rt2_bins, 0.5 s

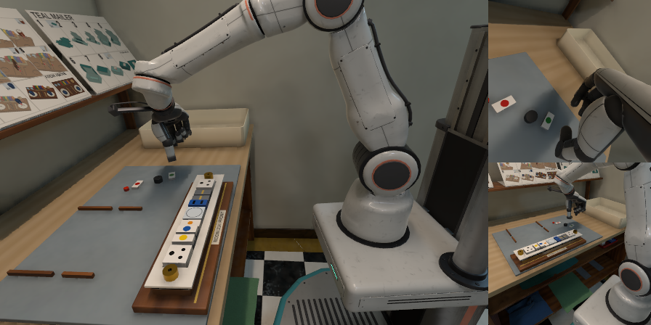R 611 -247 86, -8 -2 -100, 23 -97 0, 28, tips 23 31 155, 23 101 156, 9 62 105, -14 57 94, -30 56 84. Base. Camera 371 519 429, 1 -90 -45, -100 2 -6

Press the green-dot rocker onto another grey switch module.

0 128 128 130 131 115 127 202 128 128 128 128 128 128 128 128 128 128 128 128 128 128 128 128 128 128
